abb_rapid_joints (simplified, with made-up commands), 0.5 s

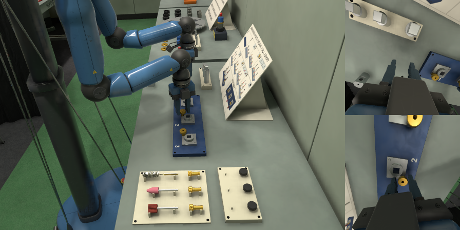R joints -13 -7 107 0 -100 99, 383 -146 52, 0 0 -100, -100 -7 0, 32. L joints -15 10 93 0 -104 7, 485 107 89, 0 0 -100, -13 -99 0, 36. Torso joints 809. Base. Camera 131 -1085 707, 18 80 -57, 97 -25 -5
T_ROB_R: MoveAbsJ [-12.9,-7.3,107.0,0.1,-99.6,99.1], v10, fine, tool0;
T_ROB_R: g_MoveTo 31.8;
T_ROB_L: MoveAbsJ [-14.9,10.4,93.4,0.1,-103.7,7.4], v10, fine, tool0;
T_ROB_L: g_MoveTo 35.8;
Set_torso [809.0];
Set_base [0.0,0.0,0.0];

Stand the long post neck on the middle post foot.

T_ROB_R: MoveAbsJ [-12.8,-7.3,106.9,0.2,-99.6,33.2], v10, fine, tool0;
